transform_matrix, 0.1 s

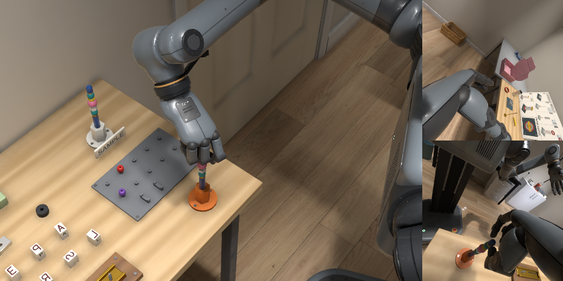R 467 25 155, 0 2 -100, -77 63 1, 8, tips 17 29 107, 26 64 109, 6 43 75, -13 40 66. L 246 505 343, 95 -18 -27, -7 -92 39, 96, tips 17 13 122, 29 -106 123, 6 -107 125, -18 -107 121. Base. Camera 227 724 1099, 19 -60 -77, -95 -30 0
right matrix: -0.634 -0.773 0.003 0.467 -0.773 0.634 0.015 0.025 -0.014 0.007 -1.000 0.155; gripper: 0.008; thumb: 0.017 0.029 0.107; index: 0.026 0.064 0.109; middle: 0.006 0.043 0.075; ring: -0.013 0.040 0.066
left matrix: 0.315 -0.067 0.947 0.246 0.350 -0.919 -0.181 0.505 0.882 0.388 -0.266 0.343; gripper: 0.096; thumb: 0.017 0.013 0.122; index: 0.029 -0.106 0.123; middle: 0.006 -0.107 0.125; ring: -0.018 -0.107 0.121
base: 0.000 0.000 0.000

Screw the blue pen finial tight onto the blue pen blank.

right matrix: -0.327 -0.945 0.002 0.464 -0.945 0.327 0.007 0.025 -0.007 0.000 -1.000 0.154; thumb: 0.018 0.029 0.107; index: 0.025 0.064 0.109; middle: 0.006 0.043 0.074
left matrix: 0.314 -0.068 0.947 0.246 0.349 -0.919 -0.182 0.505 0.883 0.388 -0.265 0.342
